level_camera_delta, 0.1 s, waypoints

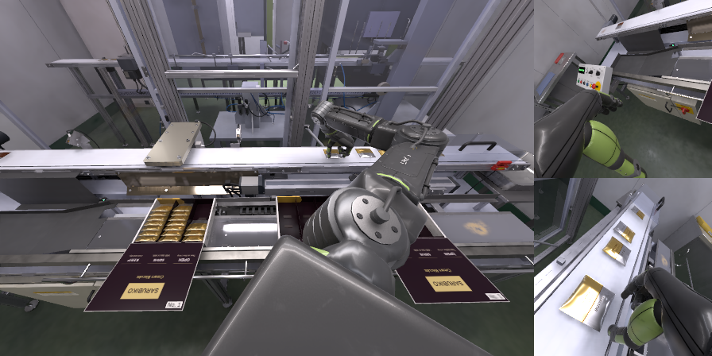R 298 469 605, 1 100 2, 100 -1 1, 29, tips 15 16 124, 15 78 125, 6 43 74, -10 40 67, -21 39 59. L -497 265 -52, 0 100 0, 83 0 -56, 96, tips 15 12 123, 21 -106 124, 4 -106 125, -13 -107 122, -28 -104 102. Base. Head -56 45. Camera 625, 0 71 71, 100 0 0

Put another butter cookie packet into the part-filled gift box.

R499511499500500501499t500500500i500500500m500500500r500500500l500500500 L500500500 B499500500 E501500
